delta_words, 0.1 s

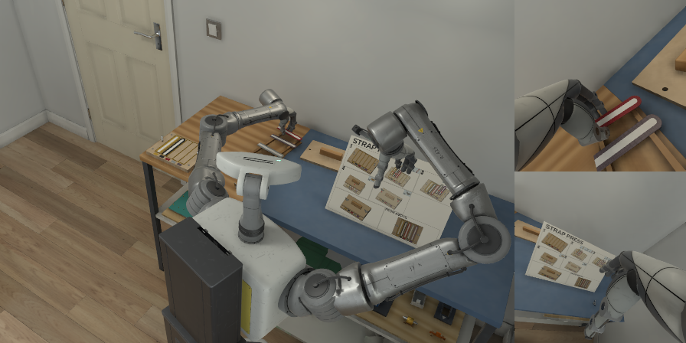R 413 854 1007, -1 100 -1, 77 1 64, 104, tips 9 -10 133, 25 112 135, 7 113 135, -11 113 131. L 182 1215 1723, 2 100 2, -69 2 -72, 23, tips 15 -30 134, 26 -69 135, 7 -69 136, -10 -43 68. Base. Camera 1258, 2 65 76, 100 -4 0

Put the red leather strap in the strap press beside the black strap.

R right 0t500500500i500500500r500500500 L right 0 close 15t500497499i500501500m500501500r500500500 B500500500
